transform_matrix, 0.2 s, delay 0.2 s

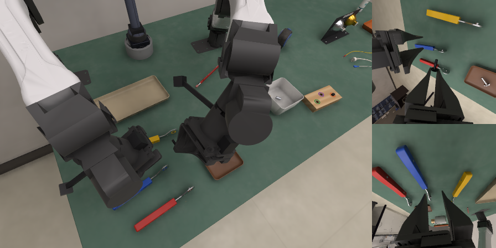R 462 -160 907, -7 44 -90, -98 -18 -2, 35. L 475 -48 974, 17 -55 -81, 4 83 -56, 15. Camera 638 -136 1390, -44 26 -86, 42 91 6
right matrix: 0.170 -0.983 -0.065 0.462 -0.881 -0.181 0.436 -0.160 -0.441 -0.016 -0.897 0.907; gripper: 0.035
left matrix: -0.985 0.041 0.167 0.475 -0.059 0.830 -0.555 -0.048 -0.162 -0.556 -0.815 0.974; gripper: 0.015

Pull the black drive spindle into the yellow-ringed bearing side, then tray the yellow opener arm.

right matrix: 0.057 -0.998 0.037 0.381 -0.907 -0.037 0.419 -0.143 -0.417 -0.057 -0.907 0.911; gripper: 0.038
left matrix: -0.969 0.184 0.166 0.439 0.110 0.920 -0.376 -0.026 -0.222 -0.346 -0.912 0.969; gripper: 0.005
